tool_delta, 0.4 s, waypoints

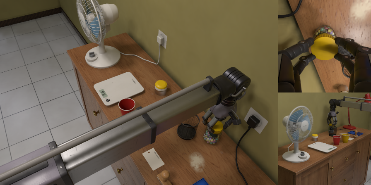R 313 766 548, 0 100 1, -95 0 -33, 38, tips 19 -27 146, 18 27 146, -18 27 146, -18 -27 146. Camera 868, 0 73 69, 100 0 0

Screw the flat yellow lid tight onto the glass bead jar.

R500501504500500500486t499532485i500454476m500453476r500547474
